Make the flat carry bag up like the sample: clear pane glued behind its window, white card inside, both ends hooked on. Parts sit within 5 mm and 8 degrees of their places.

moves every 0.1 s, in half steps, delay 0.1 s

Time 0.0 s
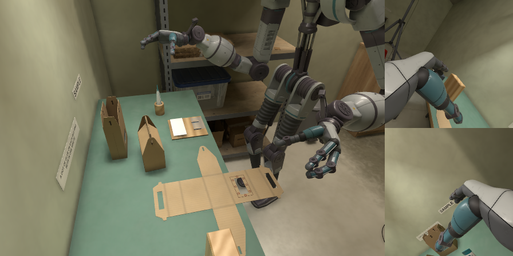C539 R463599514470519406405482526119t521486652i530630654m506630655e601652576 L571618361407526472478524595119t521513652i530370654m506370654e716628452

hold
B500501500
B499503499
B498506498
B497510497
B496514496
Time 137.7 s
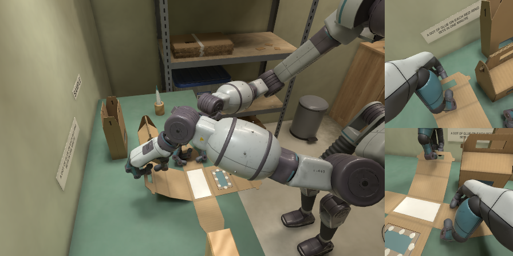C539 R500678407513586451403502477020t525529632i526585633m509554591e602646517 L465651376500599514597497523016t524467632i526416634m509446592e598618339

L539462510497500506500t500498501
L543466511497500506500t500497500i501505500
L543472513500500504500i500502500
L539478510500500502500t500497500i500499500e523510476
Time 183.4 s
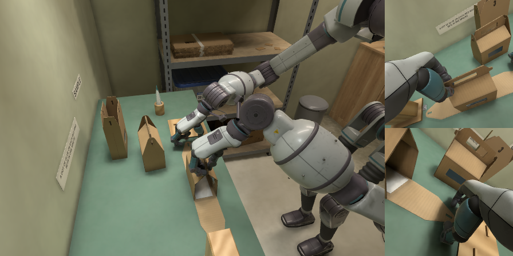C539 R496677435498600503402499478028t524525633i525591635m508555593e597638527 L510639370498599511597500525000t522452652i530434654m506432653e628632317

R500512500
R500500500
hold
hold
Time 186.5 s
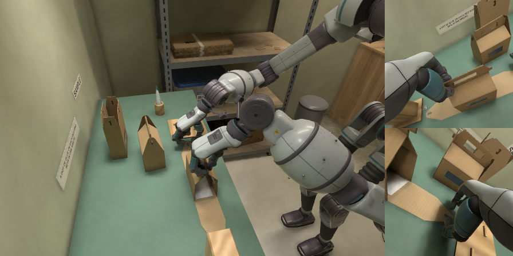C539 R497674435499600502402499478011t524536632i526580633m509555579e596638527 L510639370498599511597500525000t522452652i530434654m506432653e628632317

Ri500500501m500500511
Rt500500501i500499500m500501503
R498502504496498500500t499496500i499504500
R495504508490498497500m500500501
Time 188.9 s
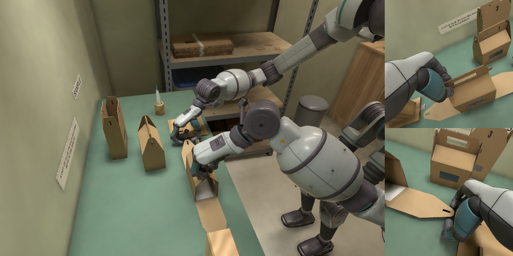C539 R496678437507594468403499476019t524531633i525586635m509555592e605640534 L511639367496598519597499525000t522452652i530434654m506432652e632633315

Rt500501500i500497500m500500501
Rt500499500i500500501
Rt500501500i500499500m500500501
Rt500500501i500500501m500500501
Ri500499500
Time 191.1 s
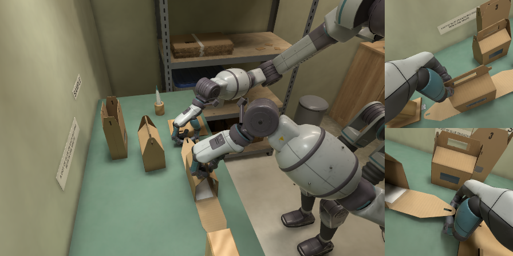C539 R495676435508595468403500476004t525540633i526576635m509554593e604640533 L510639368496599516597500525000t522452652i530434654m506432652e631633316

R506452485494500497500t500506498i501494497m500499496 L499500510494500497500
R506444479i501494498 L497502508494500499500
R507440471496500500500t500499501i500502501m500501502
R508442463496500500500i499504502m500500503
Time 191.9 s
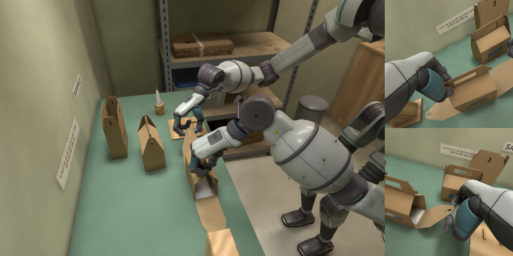C539 R499654423509592462403501477002t524542633i527575635m509553592e597638528 L510640370497599511597500526000t522452652i530434654m506432652e628633318

R511472451494500499500
R509478457
R508486465
R507488471
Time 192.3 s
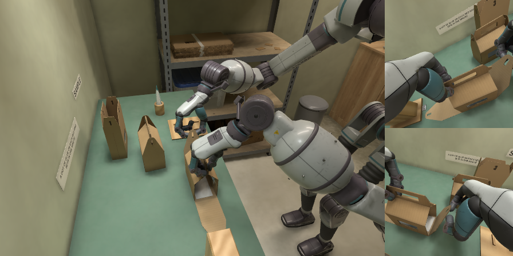C539 R501648413509591459403500477003t524541633i527575635m509554593e594638521 L510640370497599511597500525000t522452652i530434654m506432652e629633318

R505492476
R504496482
hold
hold
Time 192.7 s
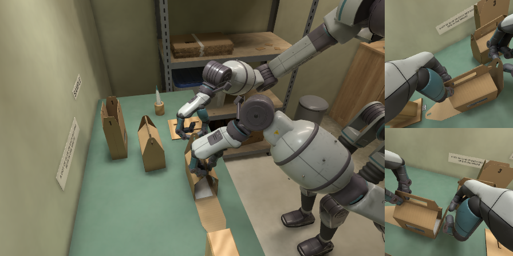C539 R502646407509591459403500477003t524541633i527575635m509554593e593639517 L510640370497599511597500525000t522452652i530434654m506432652e629633318

hold
R498500498
R497498494498500498500
R499498490 L500504500
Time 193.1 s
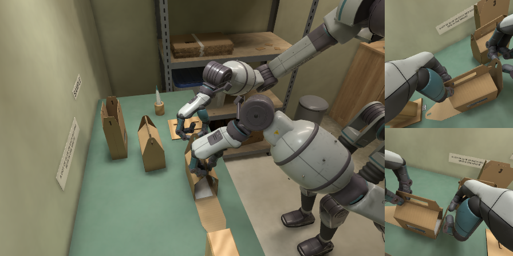C539 R502646407510591459403500477003t524541633i527575635m509554593e593639517 L510640370497599511597500525000t522452652i530434654m506432652e629633318

R501500490
R501500492 L502504500
R501500492
R501500492
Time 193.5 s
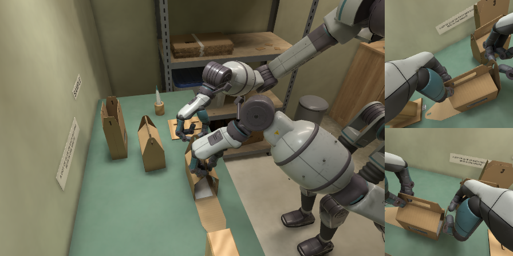C539 R502645405510590459403501477003t524541633i527575635m509554593e592639516 L510640370497599511597500525000t522452652i530434654m506432652e629633318

R503500490
R503500490
R501500492
R501500494
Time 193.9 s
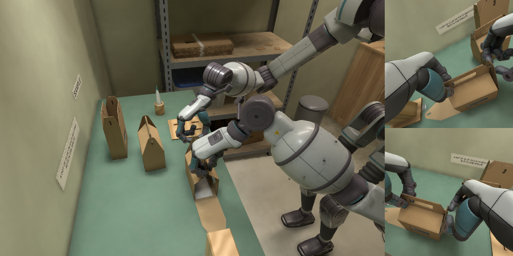C539 R503645403510590459403501477003t524541633i527575635m509554593e592639514 L510640370497599511597500525000t522452652i530434654m506432652e629633318

R501500494
R501500494
R501500494
hold
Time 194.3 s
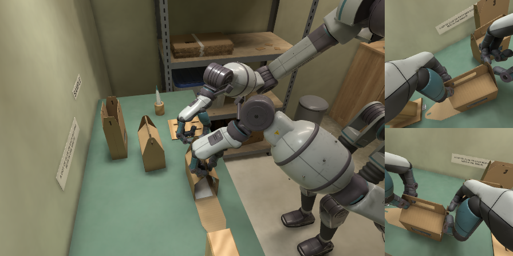C539 R503645402510590459403501477003t524541633i527575635m509554593e592639513 L510640370497599511597500525000t522452652i530434654m506432652e629633318

R500502498
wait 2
R500496504i500501501 Lt501488496i499509496m500504498
R497488510 Lt500495499i500504499m500502499
R496478516 Lt500501500i500499500m500499500
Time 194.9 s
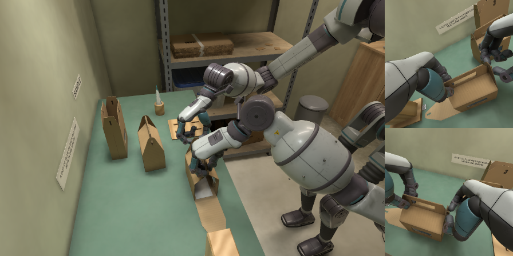C539 R503645402510590458403501477003t524541633i527575635m509554593e592639513 L510640370497599511597500525000t522452652i530434654m506432652e629633317

R496472516 L500500498
R497462508502498500500 L501494488
R500456496504500500500i500500499 L505486472
R504458482506502503500 L511484451502500500500t500501500i500499500m500499500
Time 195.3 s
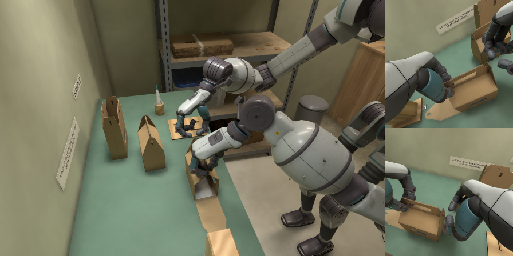C539 R502639404510591459403501477003t524541633i527576636m509554593e590637515 L510640370497599511597500525003t521454653i530432654m506431653e629633317

R509468471508504503500 L517494431508500501500m500498500
R510478461510508501500 L521520416514502503500t500505500i500494500m500495500
R511490455512510501500 L522544408518504504500t500502500i500496500m500498501
R511498451514510501500e477488453 L522560406516502504500t500505500i500493500m500495501e585504455
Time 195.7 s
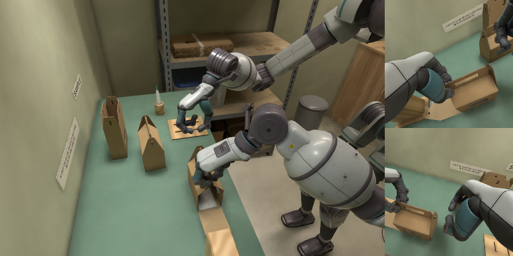C539 R504632399508593463402500480003t524541633i527575635m509554593e585635509 L513639356496599516597500525006t521456653i530430654m506429652e637632309

R511500453514510501500 L519562412513500505500t500502500i500497500m500496501e579500460
R508498463510508503500 L515554431t500506500i500494500m500493501e559500474
R507502475508506503500 L513544453t500508500i500492500m500491501e538502486
R503500488 L506522479500500500500t500511501i500489501m500489501e517502494
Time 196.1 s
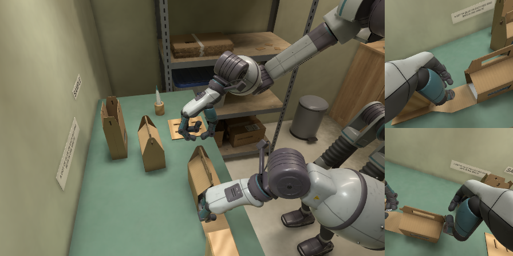C539 R506632390504596471401500487003t524541633i527575635m509554593e581633499 L517652338494597525597500524016t521460653i530424654m506423654e653632301

Lt500511500i500489500m500488500
Lt500511500i500489500m500489500
R498498500 L500500502m500493500
Lm500497500
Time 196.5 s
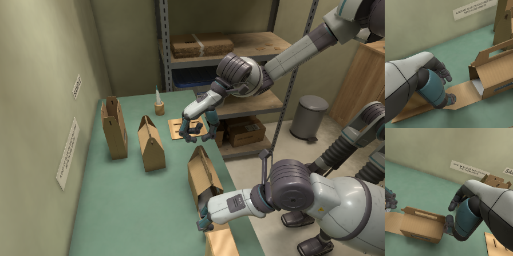C539 R506632389503596473401500488003t524541633i527575635m509554593e580632497 L518654336494597525597500523042t521473653i530411654m506410654e655632301

hold
Lt500503501i499497501m500502499
Lt500511502i497487502m501517490
Lt500524501i494474501m501530472
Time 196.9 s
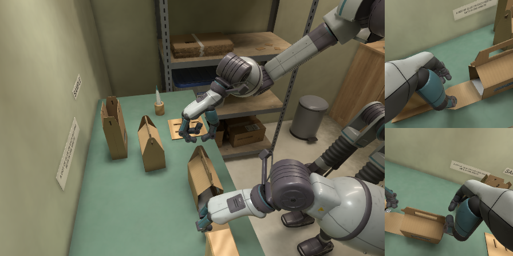C539 R506632388503596473401500488003t524541633i527575635m509554593e580632497 L518655336494597525597500524051t521478653i530406655m506407654e655632301

Lt501528500i493473499m502535452
Lt501523498i494477496m502520454
Lt500516497m502509468
Lt500508498i499495498m501502487
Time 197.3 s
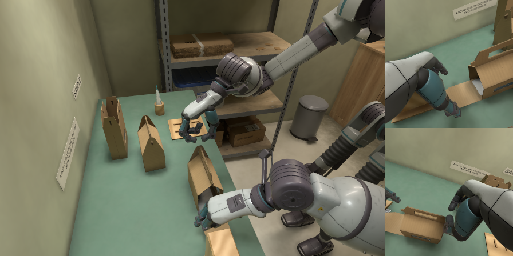C539 R506632388503596473401500488003t524541633i527575635m509554593e580632497 L518655336494597525597500524076t521506654i523376655m508444608e655632301

Lm500501494
hold
hold
R503502488 Lt500497501i500498500
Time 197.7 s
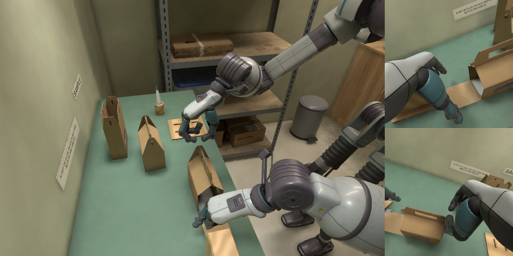C539 R506632388503596473401500488003t524541633i527575635m509554593e580632497 L518655336494597525597500523084t521514652i522374654m508445593e655632301

R505504472 Lt500498500i500501500
R508504461500502498500 Lt500496501
R509508457 Lt500496501i500503501
R508518465 Lt500496501i500503501
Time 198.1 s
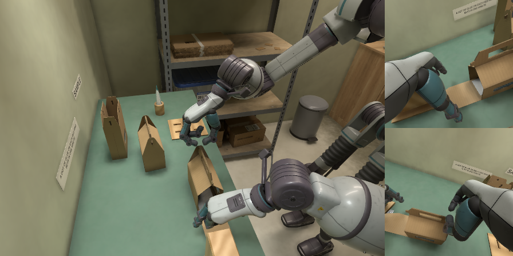C539 R507632384503596473401500489003t524541633i527575635m509554593e580633493 L518655336494597525597500524081t522511652i522375654m508445593e655632301

R504526478 Lt500493502i500507502m500500499
R501528492 Lt500498500i500502500m501500500
R500528498 Lt500496500i500503500
R500522500 Li500501499
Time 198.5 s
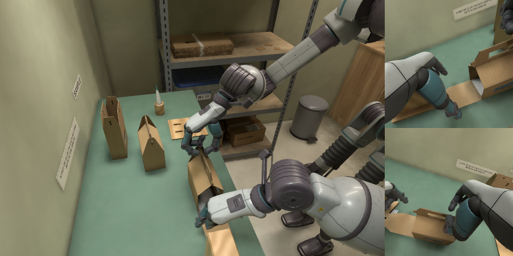C539 R508637378504596473401501489003t524541633i527575635m509554593e581634489 L518655336494597525597500523072t522505654i522381656m508445592e655632301

R500516498 Lt500497499i500503499
R500508498 Lt500497500m499500500
Lt500495501i500504501m499500499
Rt500502500i500499500 Lt499499500i499502500m499500500
